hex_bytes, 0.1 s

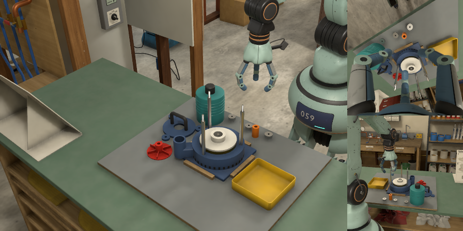R 219 708 1137, -1 100 0, -17 -1 -99, 64, tips 0 -40 147, 34 20 147, -35 20 147. Camera 1802, -4 58 81, 100 6 0

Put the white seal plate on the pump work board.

7408B37818008008008C7800800800800800800800800800
